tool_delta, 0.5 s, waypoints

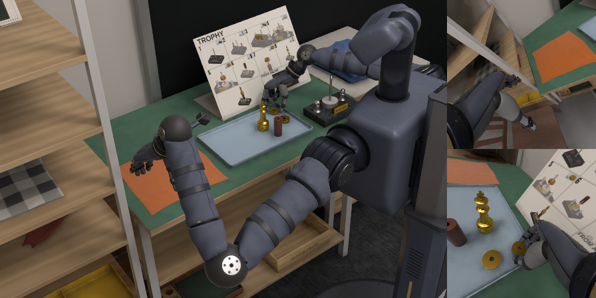R 111 1119 1760, -8 94 -33, -97 0 23, 18, tips 15 24 124, 15 70 125, 6 44 68, -10 40 60, -21 39 54. L -213 909 1139, 0 100 0, 71 0 -70, 96, tips 15 12 123, 21 -106 124, 4 -106 125, -13 -107 122, -28 -104 102. Base. Camera 1918, -4 59 81, 100 6 0

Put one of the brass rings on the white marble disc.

R509496472500500501486t502522494i503478494m500501495r499502497l500501497 L500500500 B500500500
